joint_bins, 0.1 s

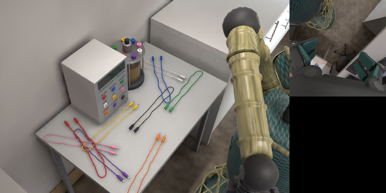R joints 151 -14 98 96 149 77 -74, 190 397 378, 0 0 -100, 0 100 0, 112. Torso joints 459. Base. Camera 357 805 1283, 19 -62 -76, -95 -31 2

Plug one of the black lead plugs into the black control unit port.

128 129 127 128 128 127 130 255 128 128 128 128
